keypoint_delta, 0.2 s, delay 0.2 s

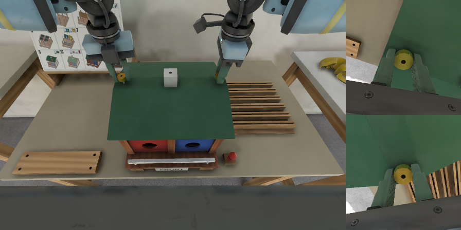R 144 299 352, -1 100 0, 7 0 100, 26. L -157 301 349, 0 100 -1, 98 0 20, 26. Base. Head 0 56. Camera 1315, 0 82 57, 100 0 0

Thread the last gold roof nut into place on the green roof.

R500509500501501526497501475 L500509500475500495525501505
